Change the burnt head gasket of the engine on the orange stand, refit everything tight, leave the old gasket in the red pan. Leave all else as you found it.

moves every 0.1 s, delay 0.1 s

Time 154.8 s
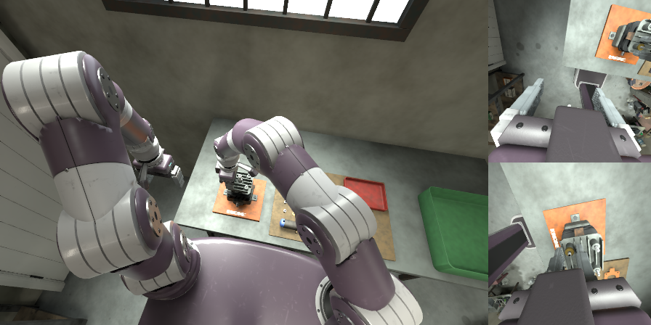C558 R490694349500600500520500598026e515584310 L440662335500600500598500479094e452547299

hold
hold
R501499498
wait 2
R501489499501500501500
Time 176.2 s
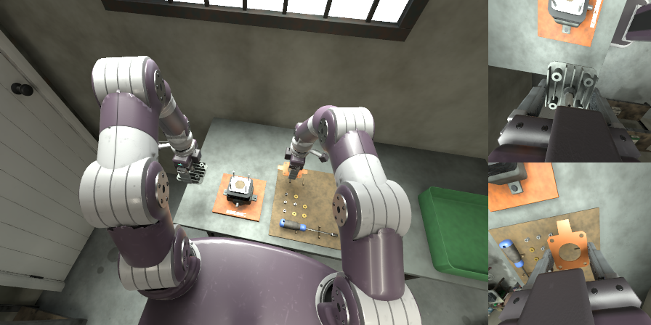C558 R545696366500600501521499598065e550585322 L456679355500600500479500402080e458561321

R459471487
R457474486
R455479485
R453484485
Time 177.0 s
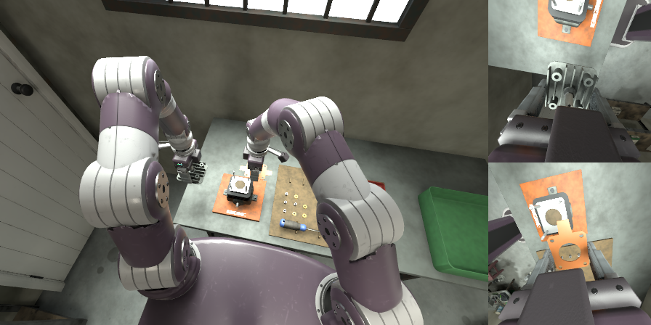C558 R508684356501600501521499598065e527575312 L456679355500600500479500402080e458561321

R466507489
R483514494
R495514498
hold
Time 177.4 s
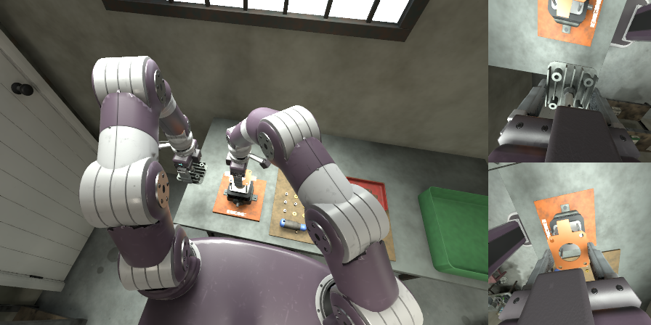C558 R499689353500600500521500598065e521580311 L456679355500600500479500402080e459561321

hold
hold
R500499498
hold
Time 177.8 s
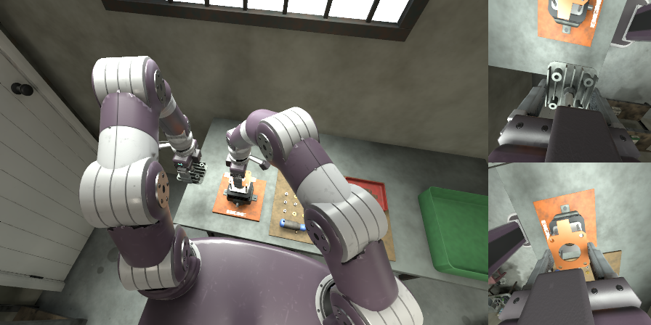C558 R498690353500600500521500598065e521580311 L456679355500600500479500402080e458561321

hold
R501500499
R501502499500499500500
R501503499
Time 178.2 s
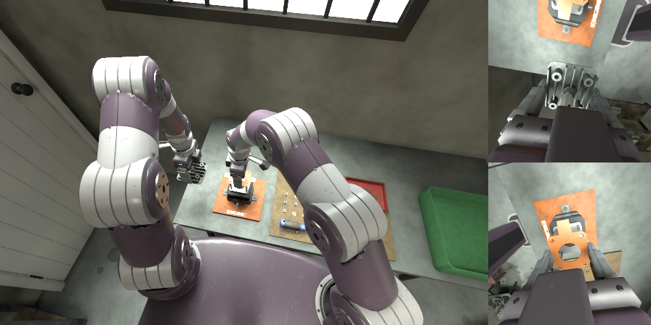C558 R498690353500600500520500598065e521580311 L456679355500600500479500402080e458561321

R501504499500500500500
R501505499
R501505499
R501504498
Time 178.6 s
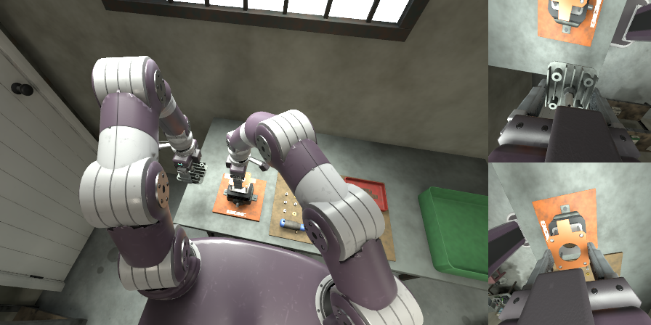C558 R498693353500600500520500598065e521582312 L456679355500600500479500402080e458561321

R501504498
R501505498
R501505499
R501503499
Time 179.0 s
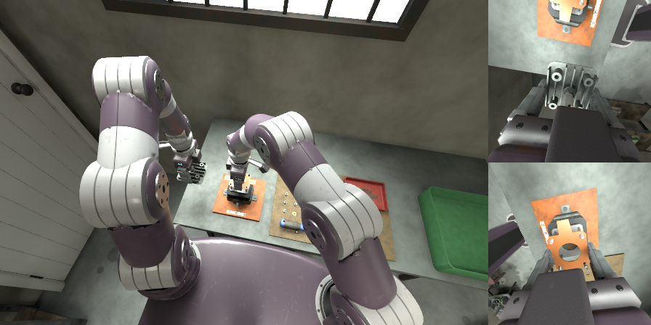C558 R498695353500600500520500598065e520584313 L456679355500600500479500402080e458561321

hold
hold
hold
R501507499
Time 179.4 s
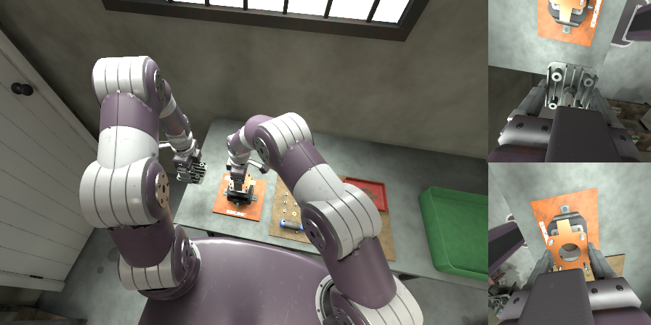C558 R499696353500600500520500598065e520584313 L456679355500600500479500402080e458561321

R500516499
R500517499
R501512499
hold
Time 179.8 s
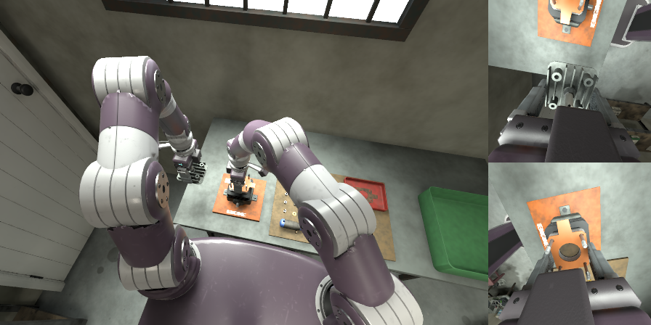C558 R498703353500600500520500598065e519590314 L456679355500600500479500402080e458561321

R501501498
hold
hold
R501498499500500500519
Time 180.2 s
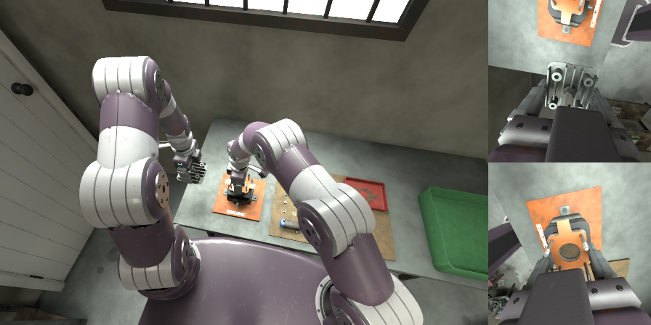C558 R498703353500600500520500598065e519590315 L456679355500600500479500402080e458561321

hold
hold
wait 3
R501498499
R501489499
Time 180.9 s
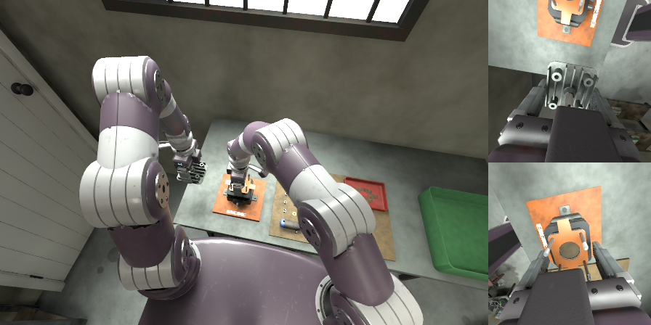C558 R499703353500600500520500598084e519590314 L456679355500600500479500402080e458561321

R501477498
R501463498
R505456497
R523469490
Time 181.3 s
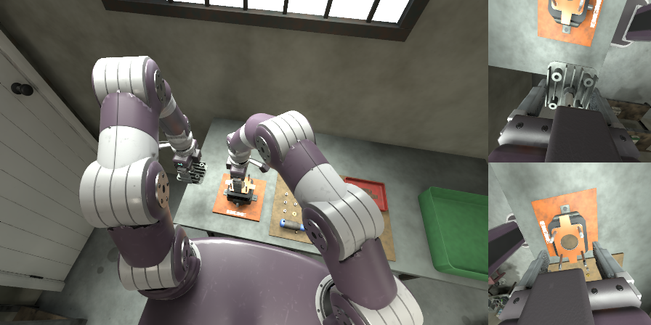C558 R499689353500600500520500598084e522579311 L456679355500600500479500402080e458561321

R541487484 L503498499
R550498481 L513498499
R551502480 L525498498
R550507480 L539498498
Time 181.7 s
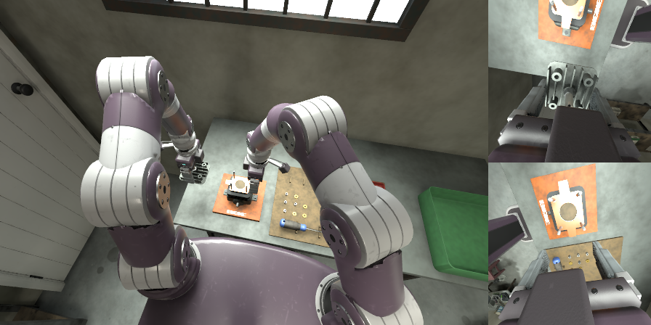C558 R518686346500600500520500598084e532570309 L461679355499600500479500402080e462561321

R549513480 L550498497
R547520482 L556498497
R545526483 L557499497
R543529483 L556499498500499499500
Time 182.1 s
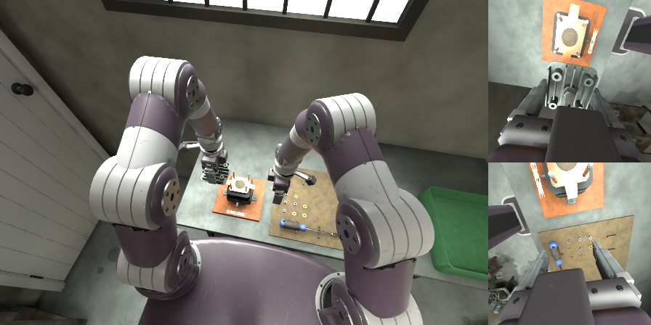C558 R538695339499600500520500598084e543572312 L483679355499600500479500402080e475561320

R541531483 L551500498
R535535486 L534508498
R527537489 L516515498
R515533494 L504511498
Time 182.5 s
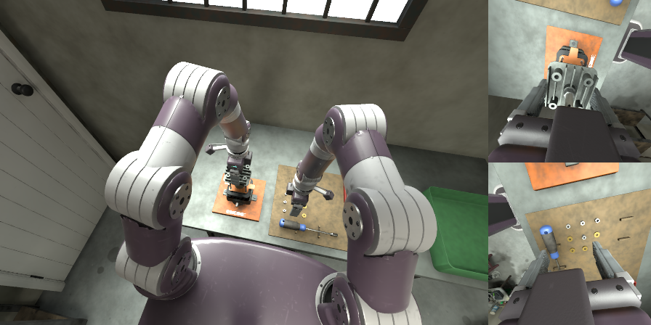C558 R553711333500600499520501598084e552583317 L498684354500600500479500402080e484565321

R505526497
R500514498
R500504498
hold
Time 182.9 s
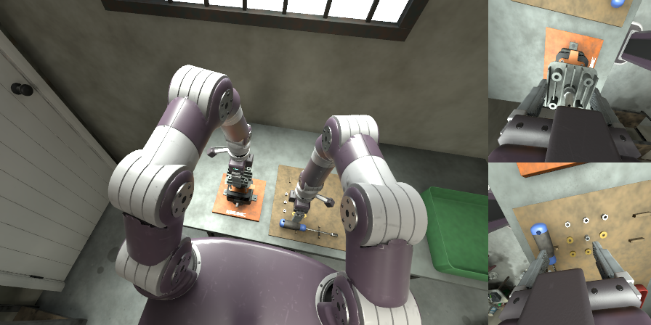C558 R554717332500600500520500598084e554590319 L499684354500600500480500402080e485566321

hold
L500499500
L500500500
L500501499500501500500
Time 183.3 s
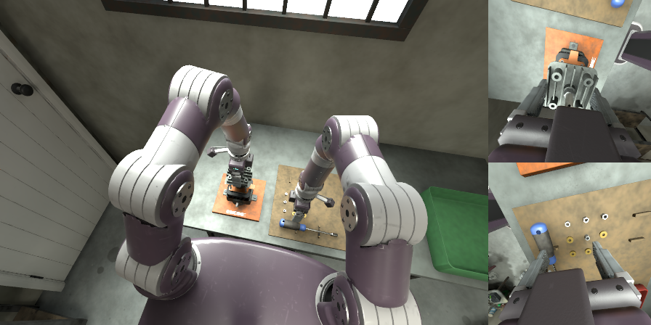C558 R554717332500600500520500598084e554590319 L498684354500600500480500402080e484566322

L500503499
L500504499
L500504499
L500504499
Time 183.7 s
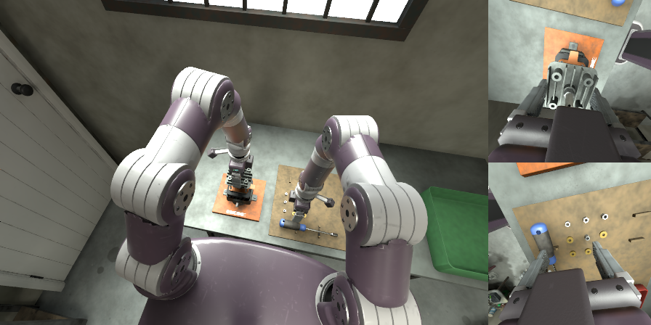C558 R554717332500600500520500598084e554590319 L499687354500600500479500402080e485568323

L500504499
L500503499
L500503499
L500504499
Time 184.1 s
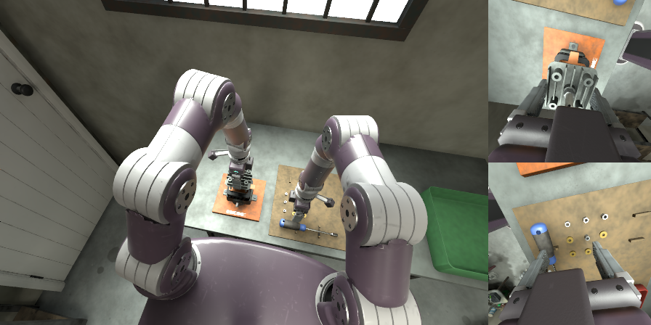C558 R554717332500600500520500598084e554590319 L499689354500600500479500402080e485570324

L500503499
L500498499
hold
hold
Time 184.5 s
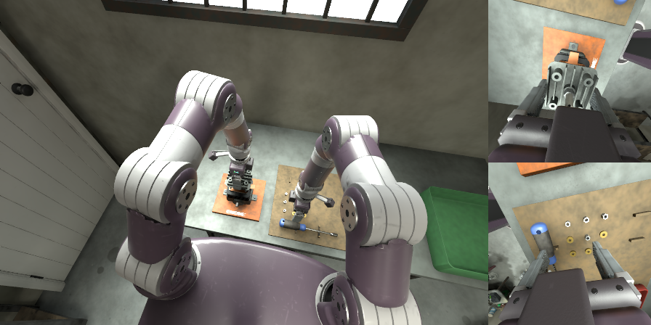C558 R554717332500600500520500598084e554590319 L499689354500600500479500402080e485570324

hold
hold
hold
L501499500
L501500501
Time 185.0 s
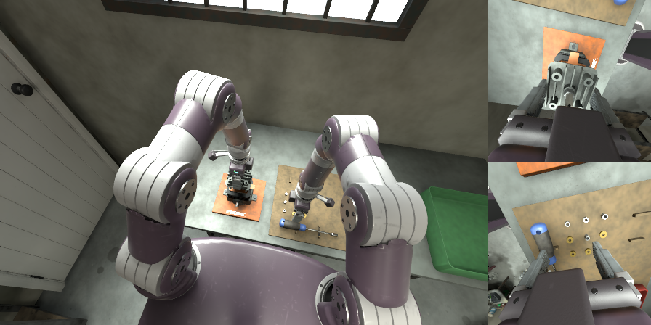C558 R554717332500600500520500598084e554590319 L499689354500600500479500402080e486570324

L500500501
L499500501
L498500500
L498500499
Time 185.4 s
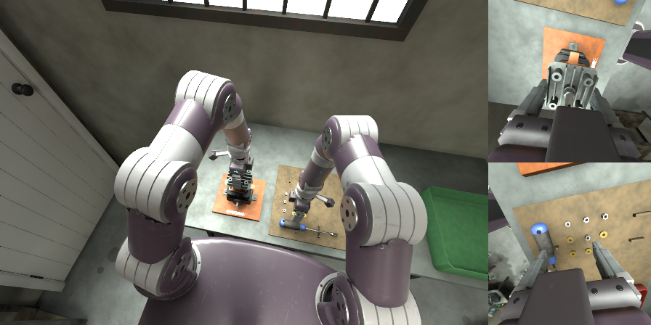C558 R554717333500600500520500598084e554590320 L498689354500600500479500402080e485570325

L498500498
L499500497
L500500497
L502500497
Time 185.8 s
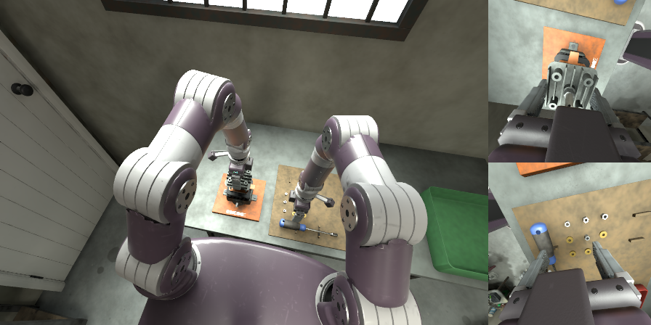C558 R554717332500600500520500598084e554590319 L498689353500600500479500402080e485570324

L502499499
L502498500
L501498501
L501498502
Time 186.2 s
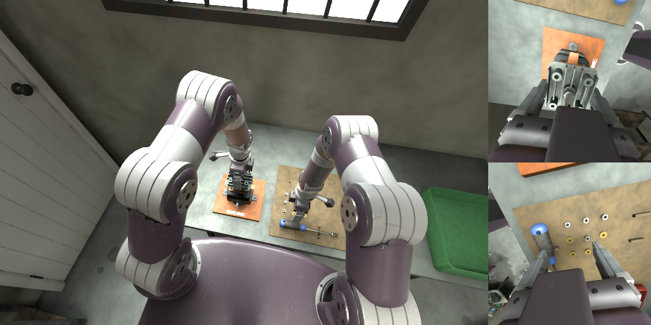C558 R554717332500600500520500598084e554590319 L499689354500600500479499402080e486570324

L500498501
L500498500
L500498499
hold
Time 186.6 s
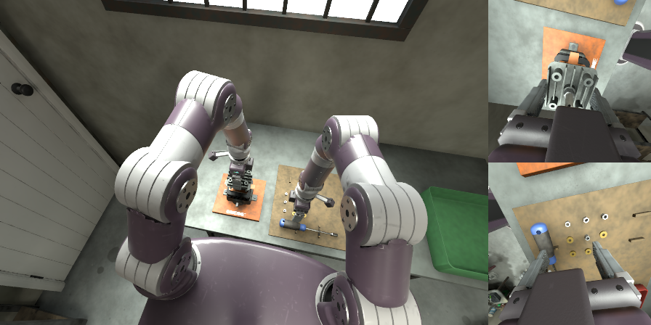C558 R554717332500600500520500598084e554590319 L499689354500600500479500402080e486570324

hold
L500505499
L500511499
L500515499
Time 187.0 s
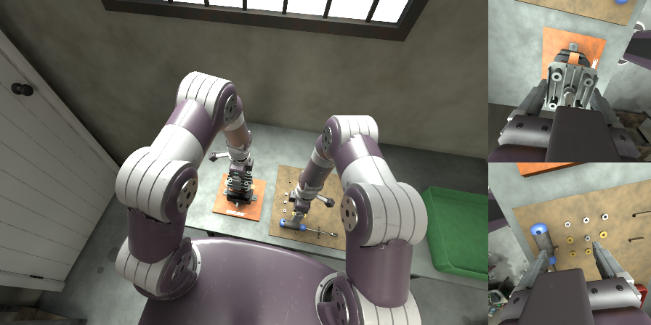C558 R554717332500600500520500598084e554590319 L499692354500600500479500402080e486573325

L500514499
L500511499
L500506499
L500502499
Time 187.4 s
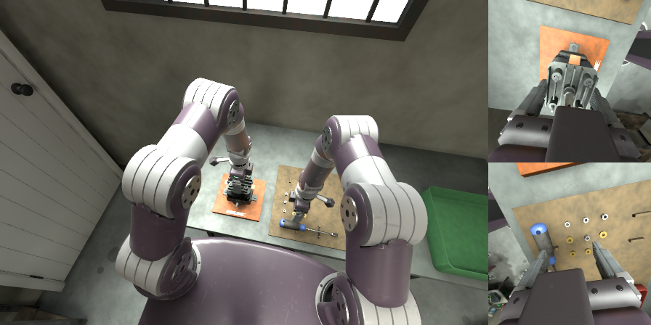C558 R554717332500600500520500598084e554590319 L499698354500600500479500402080e487577327

hold
hold
R500499499500500500460 L500500499500500500514
R500499499500500500460
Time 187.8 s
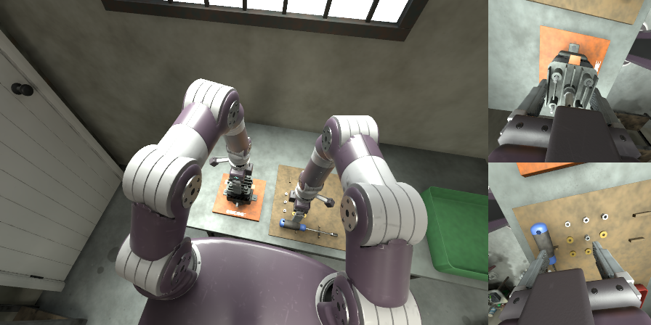C558 R554717332500600500520500598082e554590319 L499698354500600500479500402094e487577327

R500499499500500500460
R500499499500500500474
hold
hold
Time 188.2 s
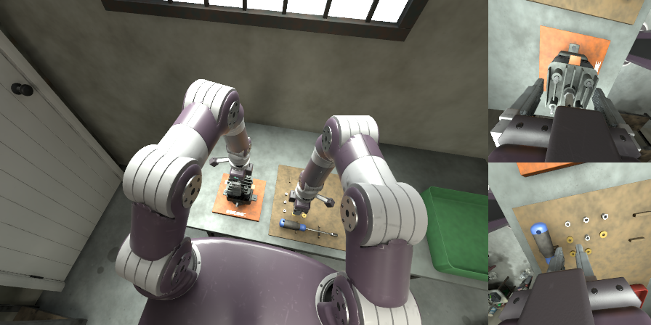C558 R554717332500600500520500598025e554590319 L499698354500600500479500402094e487577327

L500498499
L500489499
R500501499 L499477499
R500507500 L496463498500497500500
R500515500 L491455496500493501500
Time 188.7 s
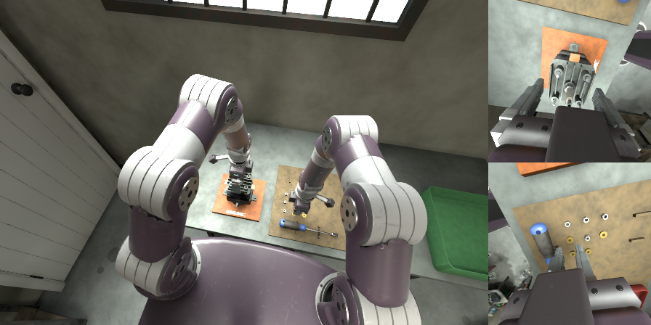C558 R554718332500600500520500598025e554591320 L498689354500600501480501402094e485570324

R500522499 L476462491500482501500
R500525499 L461474487499470500500
R499521500 L452482484499464500500
R499515500 L450485483499462501500
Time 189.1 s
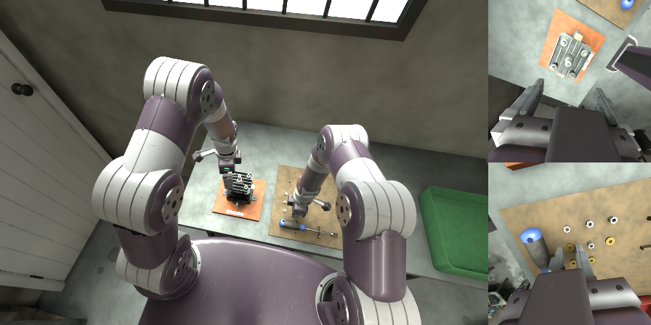C558 R554728333500600499520501598025e554601322 L484676350501600501518501402094e474558316

R500507499 L450486482499462501500
L450486482499462501500
L450485482500462501500
R500499499 L451485482500462501500
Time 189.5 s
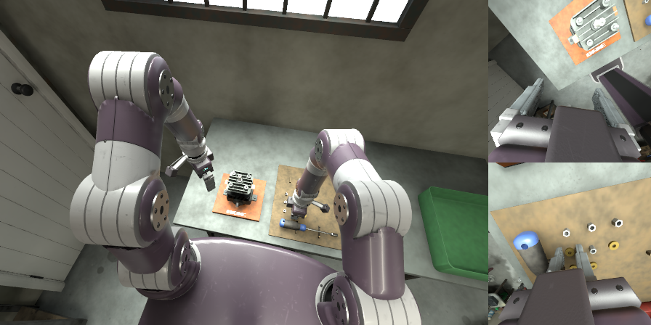C558 R554730333500600500520500598025e554603322 L462670343501600501568500427094e462551309

L451486483499462501500
L453487484499463501500
L462489487499470502500
L473492489499479502500
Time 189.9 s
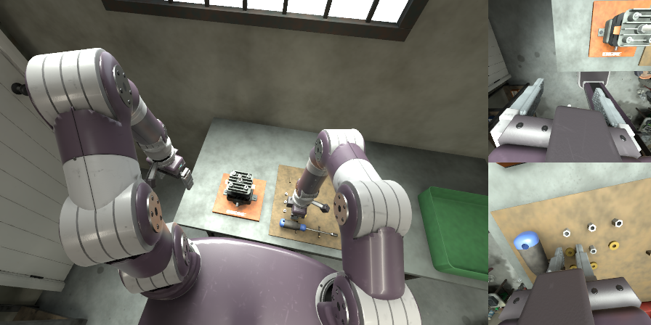C558 R554730333500600500520500598025e555603322 L444665337501600501595499470094e453547302

L486495494499489501500
L495498497
hold
hold
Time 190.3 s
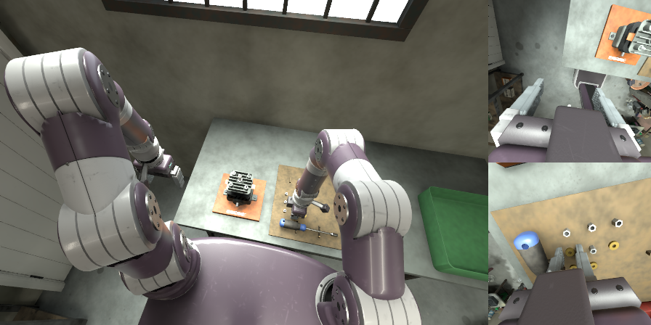C558 R554730333500600500520500598025e554603322 L439664336500600500598500479094e451547301

R500499499500500500475
hold
hold
L501499499
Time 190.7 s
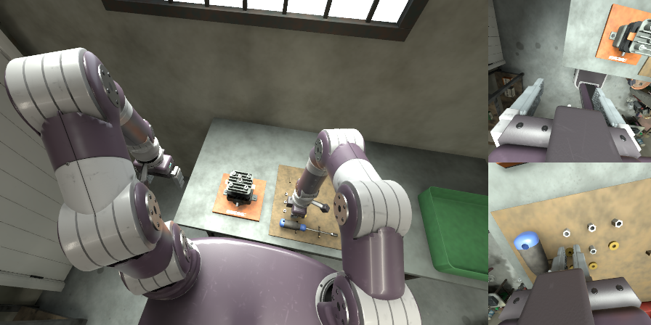C558 R554730333500600500520500598016e554603322 L440664336500600500598500479094e451547301

R501498499
R501490499501500500500
R499479499
R495466500
R489457502
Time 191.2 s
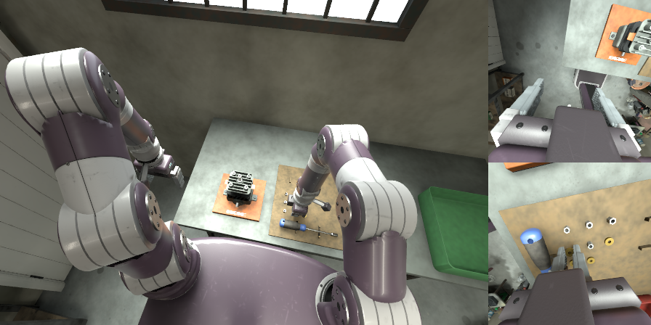C558 R553722333500600501520499598016e553595320 L440664335500600500598500479094e451547301

R477458504
R466464507
R461467509
R460467509
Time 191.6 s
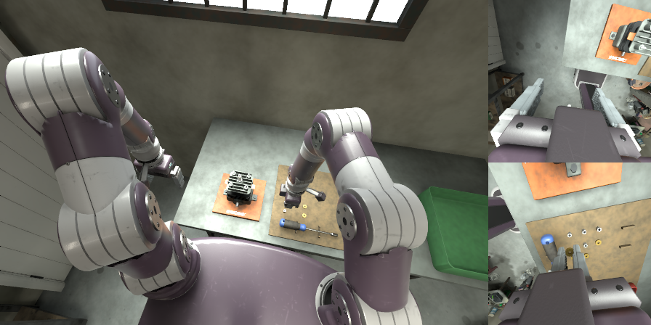C558 R541705336501600501520499598016e544580316 L440664336500600500598500479094e451547301

R461467508
R461466509
R461467509
R459468509
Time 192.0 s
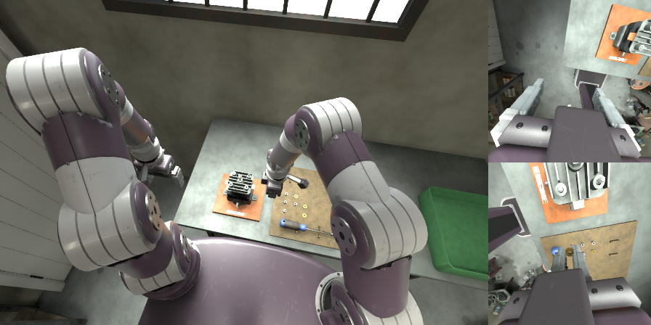C558 R522690341501600501520499598016e534571309 L440664336500600500598500479094e451547301

R457470510
R456475510
R453483511
R452492512
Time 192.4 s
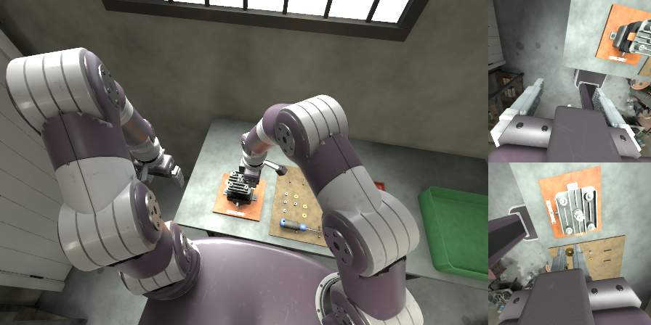C558 R505681345501600500520499598016e525569306 L440664336500600500598500479094e451547301

R457504510
R464514508
R479520504
R493520501
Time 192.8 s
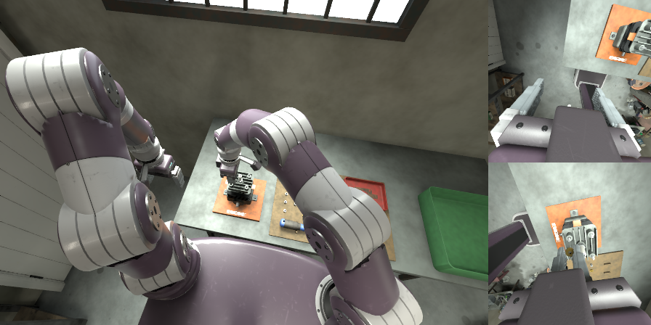C558 R490687349501600500520500598016e517578308 L440664336500600500598500479094e452547301

R500512500
hold
R501500498
hold
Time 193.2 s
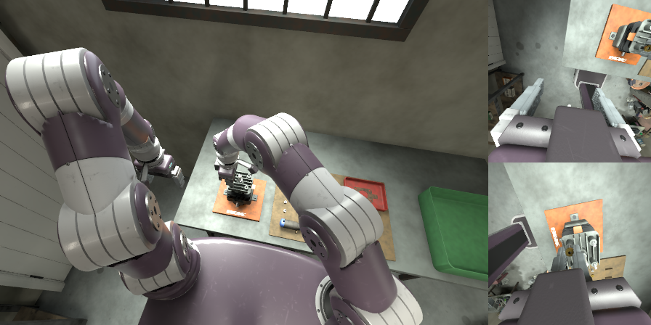C558 R490689349500600500520500598016e516580308 L440664336500600500598500479094e451547301

hold
hold
R502501499500500501500
R502503499
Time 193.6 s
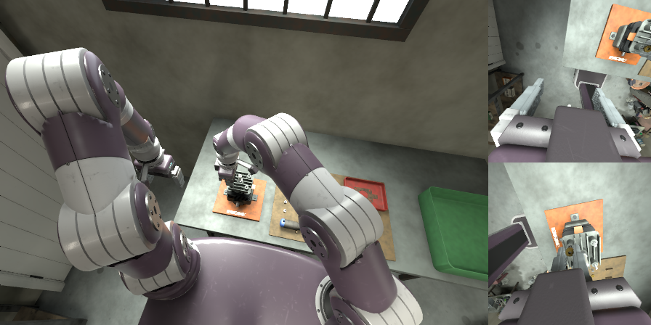C558 R490690349500600500520500598016e516580309 L440664336500600500598500479094e452547301

R501504498
R500504498
R500505498
R501505499
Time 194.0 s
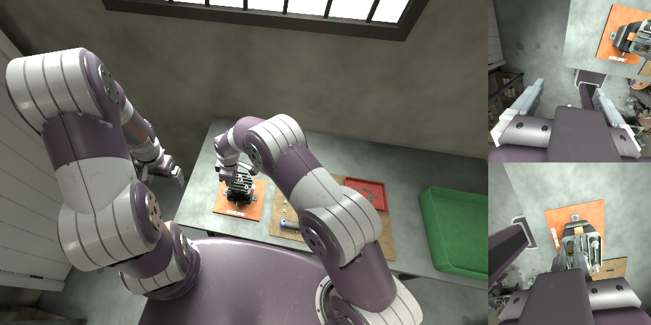C558 R490692349500600500520500598016e516582309 L440664336500600500598500479094e451547301

R501505499
R501504499
R501502499
hold
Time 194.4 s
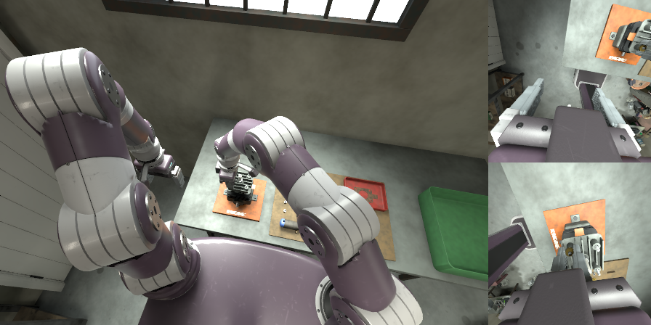C558 R490694349499600500520500598016e516583310 L440664336500600500598500479094e451547301

hold
R501500499500500500510
hold
hold
hold
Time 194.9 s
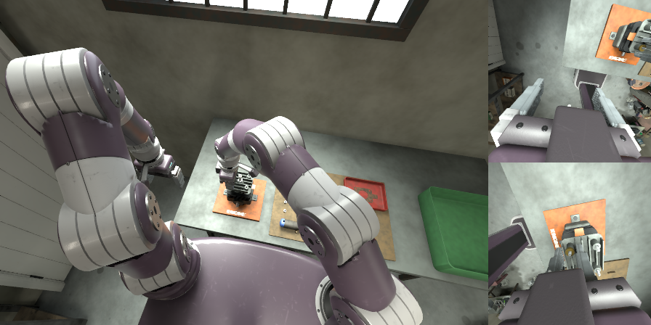C558 R490694349499600500520500598026e516584310 L440664336500600500598500479094e451547301

R500496498
R501488498
R503479499500500499500
R509469499
